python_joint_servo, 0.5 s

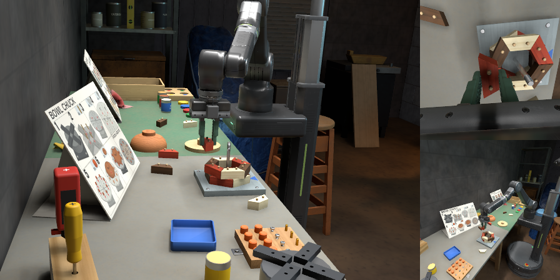R joints -67 60 52 0 69 -23, 380 586 134, 0 -1 -100, -100 0 0, 25. Torso joints 475. Base. Camera 659 1884 527, -21 -94 -28, -98 20 5
arm.servo_j([-1.168, 1.040, 0.900, -0.002, 1.204, -0.403])
arm.gripper.move(0.025)
torso.move(0.475)
base.move(0.000, 0.000, 0.000)

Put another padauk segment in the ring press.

arm.servo_j([-1.188, 1.062, 0.856, -0.002, 1.227, -0.391])
arm.gripper.move(0.000)
